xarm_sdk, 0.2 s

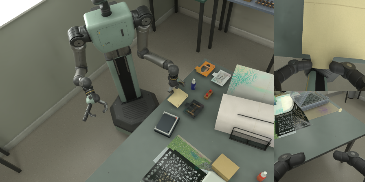R 532 -249 1056, 87 12 -48, 13 -99 0, 46, tips 0 -33 129, 23 103 129, 0 30 130, -23 103 129. L 378 325 832, 1 1 -100, 52 -85 0, 27, tips 0 26 129, 23 -98 133, 0 -19 131, -23 -98 133. Base. Camera 1380 -51 2293, -60 5 -80, 28 95 -15
right.set_servo_cartesian([532.2, -248.8, 1056.1, 179.7, -61.5, 7.9])
right.set_gripper_position(308)
right.move_thumb(0.0, -32.9, 128.6)
right.move_index(23.0, 102.8, 129.1)
right.move_middle(0.0, 30.5, 130.2)
right.move_ring(-23.0, 102.8, 129.1)
left.set_servo_cartesian([378.2, 325.2, 832.3, -179.7, -0.9, 31.3])
left.set_gripper_position(184)
left.move_thumb(0.0, 25.6, 129.1)
left.move_index(23.0, -97.8, 133.2)
left.move_middle(0.0, -19.4, 130.9)
left.move_ring(-23.0, -97.8, 133.2)
base.move(0.0, 0.0, 0.0)

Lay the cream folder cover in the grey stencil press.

right.set_servo_cartesian([532.6, -249.1, 1055.9, 179.6, -61.6, 8.0])
right.set_gripper_position(310)
right.move_thumb(0.0, -33.0, 128.5)
right.move_index(23.0, 102.7, 129.1)
right.move_middle(0.0, 30.8, 130.3)
right.move_ring(-23.0, 102.7, 129.1)
left.set_servo_cartesian([416.2, 306.9, 849.0, -179.5, -0.6, 33.8])
left.set_gripper_position(158)
left.move_thumb(0.0, 24.0, 128.6)
left.move_index(23.0, -97.4, 133.6)
left.move_middle(0.0, -17.1, 130.0)
left.move_ring(-23.0, -97.4, 133.6)
base.move(-0.3, 0.1, 0.0)
